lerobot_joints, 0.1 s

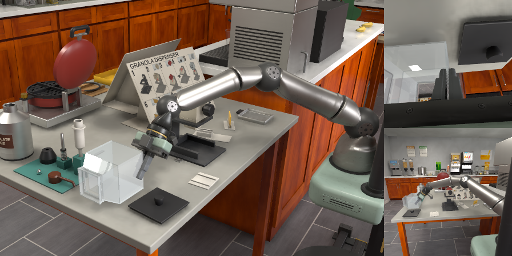R joints -28 61 41 54 -10 41 -42, 525 635 70, 1 65 -76, -100 3 1, 3. Torso joints 375. Base. Camera -173 1479 709, 48 -78 -41, -84 -54 4
{"j1.pos": -28.4, "j2.pos": 61.4, "j3.pos": 41.0, "j4.pos": 54.1, "j5.pos": -9.6, "j6.pos": 41.0, "j7.pos": -41.7, "grip.pos": 3, "t1.pos": 375.3, "forward.pos": 0.0, "left.pos": 0.0, "turn_left.pos": 0.0}

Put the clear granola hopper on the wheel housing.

{"j1.pos": -26.7, "j2.pos": 57.9, "j3.pos": 41.1, "j4.pos": 56.1, "j5.pos": -7.2, "j6.pos": 42.0, "j7.pos": -34.7, "grip.pos": 0, "t1.pos": 375.6, "forward.pos": 0.0, "left.pos": 0.0, "turn_left.pos": 0.0}
